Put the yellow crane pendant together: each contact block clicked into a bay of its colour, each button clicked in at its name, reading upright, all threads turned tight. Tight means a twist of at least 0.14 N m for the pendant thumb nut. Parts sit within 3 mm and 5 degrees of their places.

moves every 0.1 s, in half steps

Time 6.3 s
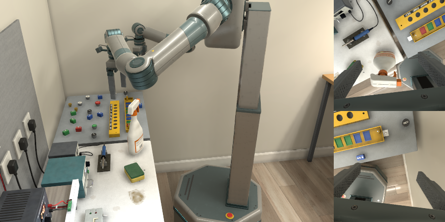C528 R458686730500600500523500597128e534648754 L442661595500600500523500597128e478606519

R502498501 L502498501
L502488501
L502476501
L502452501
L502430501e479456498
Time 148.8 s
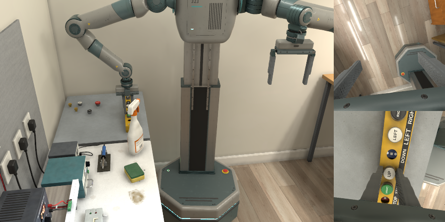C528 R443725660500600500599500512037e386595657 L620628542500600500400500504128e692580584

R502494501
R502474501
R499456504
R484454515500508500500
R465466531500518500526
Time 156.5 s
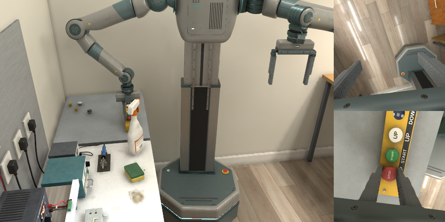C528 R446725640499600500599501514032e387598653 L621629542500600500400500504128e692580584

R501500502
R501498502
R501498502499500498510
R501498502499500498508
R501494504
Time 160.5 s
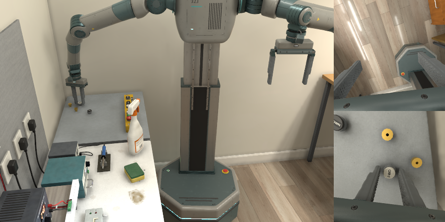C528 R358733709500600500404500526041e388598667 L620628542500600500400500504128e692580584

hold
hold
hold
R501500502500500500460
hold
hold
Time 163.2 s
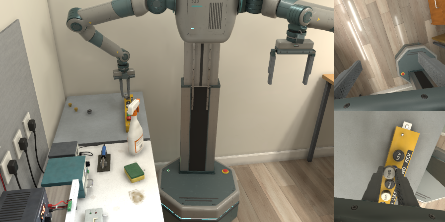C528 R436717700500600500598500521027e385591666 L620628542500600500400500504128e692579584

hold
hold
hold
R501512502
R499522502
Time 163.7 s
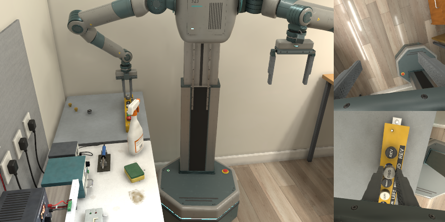C528 R438718700500600500599500513027e386593666 L620628542500600500400500504128e692579584

R498528501
R499522502
R501518502
R502516501
R501520502
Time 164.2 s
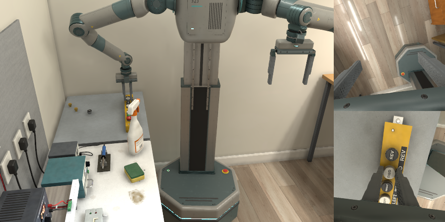C528 R438723700500600500599500513027e387597666 L620628542500600500400500504128e692579584

R501524502
R501530502
R501534502
R501530502
hold
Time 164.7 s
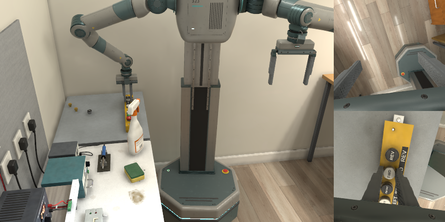C528 R438725700499600500599501513027e388598667 L621629542500600500400500504128e692579584

hold
hold
R501512502
R501502502
R501498502
R501498502499500498510
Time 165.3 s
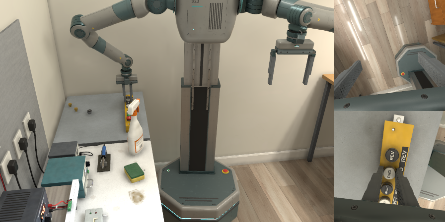C528 R438725700499600500599501513027e388599667 L621629542500600500400500504128e692580584

R501498502499500498508
hold
hold
R502496501
R502476501
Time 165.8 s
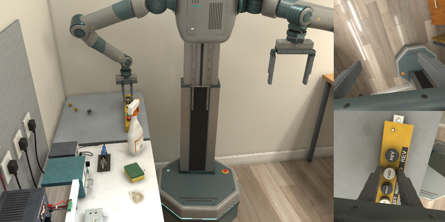C528 R438725700500600500599500513035e388598667 L620628542500600500400500504128e692579584

R498456501500498500500
R480454496500492500500
R457466488498484501521
R424484475498470501500
R394494467500458500500
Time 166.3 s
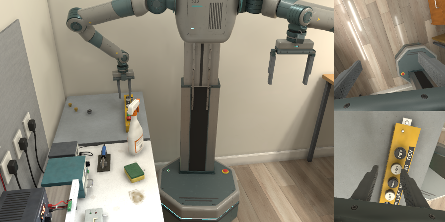C528 R432718698500600500598500521056e385588665 L621628542500600500400500504128e692579584

R369498460500450500500
R358498457500446500500
R355498455500444500500
R355498453500444500500
R360498456500446500500
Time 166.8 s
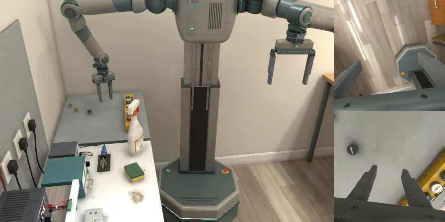C528 R402718688500600500582500558056e382572663 L620628542500600500400500504128e692579584

R369500460500450500500
R393510469501460502500
R422526477501470502500
R455542490
R480548497498492501500
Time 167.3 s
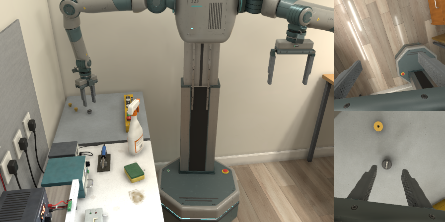C528 R380722681500600501562499578056e382572662 L620628542500600500400500504128e692579584

R494536500
hold
hold
hold
R502498501
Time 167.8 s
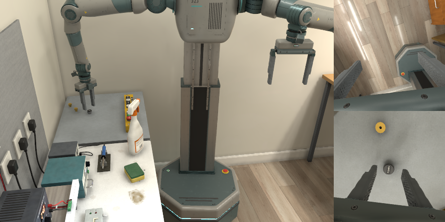C528 R379726681500600500561500579056e383576662 L620628542500600500400500504128e692579584

hold
hold
R502518499500500500485
R502534499
R502542499
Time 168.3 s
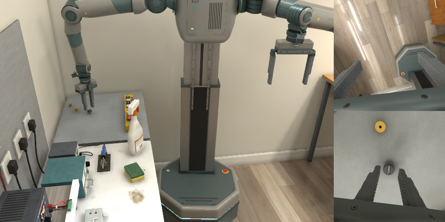C528 R380729681500600500561500579041e383579662 L620628542500600500400500504128e692579584

R500532500
R500518500
hold
hold
hold
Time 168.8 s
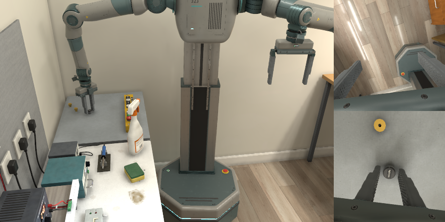C528 R380733681500600500561500579041e384583662 L620628542500600500400500504128e692579584

R501498502501500502460
hold
hold
hold
R502494501
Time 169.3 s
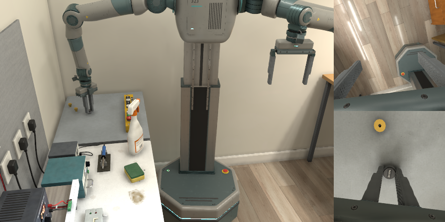C528 R379733681500600500561500579027e384583662 L620628542500600500400500504128e692579584

R502470501
R504440501
R522410498500506500500
R546402493499516498500
R578426487499526498500
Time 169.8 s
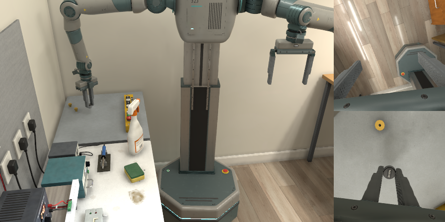C528 R382721680499600500564500577027e382571662 L620628542500600500400500504128e692579584

R598462486498534499500
R618488484499540498500
R634498479500548500500
R648500479500554500500
R656500477500556500500
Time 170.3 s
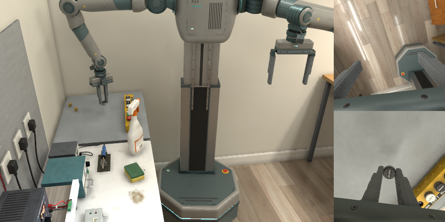C528 R407716676499600500584501554027e382569661 L620628542500600500400500504128e692579584

R656498479499556498500
R650498478499554498500
R632500482500548500500
R604504486500536500500
R570506490500524500500
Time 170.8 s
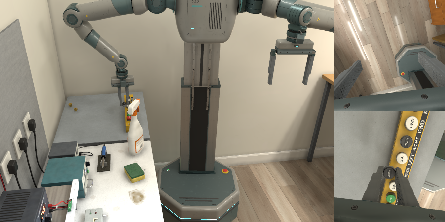C528 R437717671499600500598501518027e384585662 L620628542500600500400500504128e692579584

R536504496499512498500
R515502500
hold
hold
R501512502
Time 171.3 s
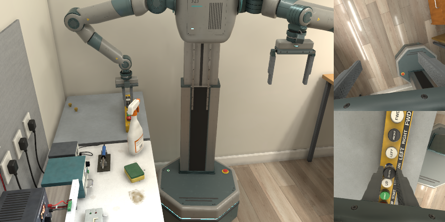C528 R442717670500600500599500513027e385588662 L620628542500600500400500504128e692579584

R501522502
R501528502
R501524502
R501518502
R499516502
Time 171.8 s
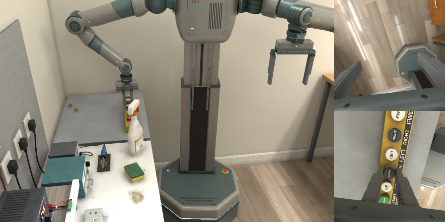C528 R442722670500600500599500513027e385592662 L620628542500600500400500504128e692579584

R501520502
R501524502
R501530502
R501534502
R501528502
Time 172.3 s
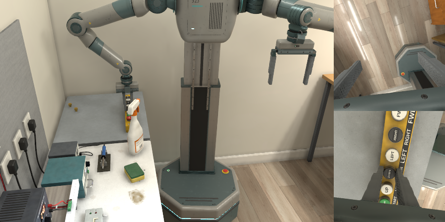C528 R442725670500600500599500513027e386594662 L621629542500600500400500504128e692579584

hold
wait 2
R501512502
R501500502
R501498502
R501498502500500500510
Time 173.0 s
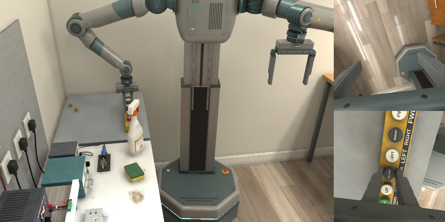C528 R442725670500600500599500513027e386595662 L621629542500600500400500504128e692580584

R501498502500500500508
hold
hold
R502494501
R501476502
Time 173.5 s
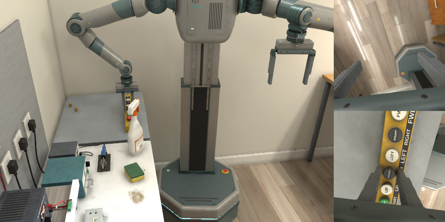C528 R442725670500600500599500513035e386594662 L621628542500600500400500504128e692579584

R499456502
R480454510500492500500
R460466518500482500515
R422484532500466500500
R391494541500454500500
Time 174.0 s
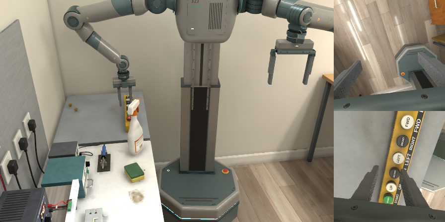C528 R436718672500600500597500522050e384585662 L621628542500600500400500504128e692579584

R364498549500444500500
R355498551500438500500
R349498555500436500500
R351498554500436500500
R358498555500440500500
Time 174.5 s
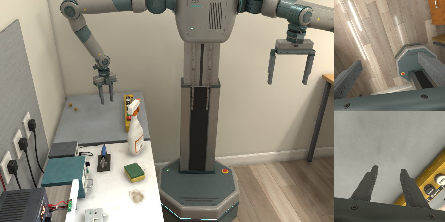C528 R405718683500600500578500562050e382572662 L620628542500600500400500504128e692579584

R367498550500442500500
R372498548501444502500
R374496548501446502500
R374498546501446502500
R366498548500442500500
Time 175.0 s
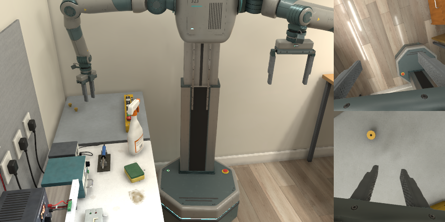C528 R376718693500600499546500589050e382572663 L620628542500600500400500504128e692579584

R361498552500438500500
R362498554500438500500
R372502548501444502500
R399514538501456502500e515576516
R431528527501468502500
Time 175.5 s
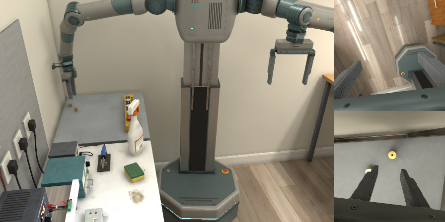C528 R348718704501600500506500600050e384584667 L620628542500600500400500504128e692579584

R462542513
R485544505
R498532501
hold
hold
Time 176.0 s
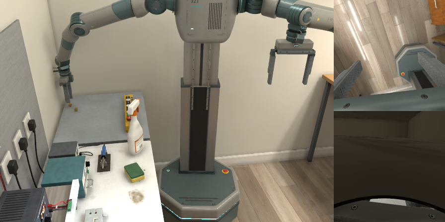C528 R343726705501600500498500600050e387596669 L620628542500600500400500504128e692580584

hold
R499516498501500502485
R500534494
R501542496
R501534498
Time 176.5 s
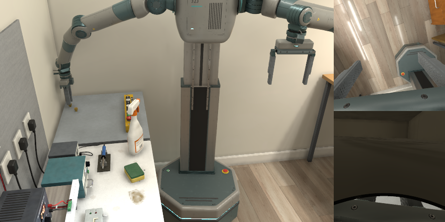C528 R343730704500600500498500600035e389601670 L620628542500600500400500504128e692580584

R501518502
hold
hold
hold
hold
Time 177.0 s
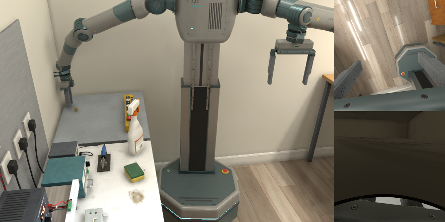C528 R343733704500600500498500600035e390604670 L620628542500600500400500504128e692580584

R502498501500500500465
hold
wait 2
R501494502
R501470502
R503438503
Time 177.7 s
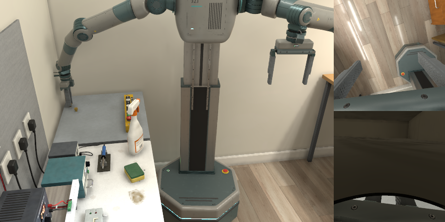C528 R343732705500600500498500600021e390602670 L620628542500600500400500504128e692580584

R521406506
R549394511
R588418516
R619454523
R645486530
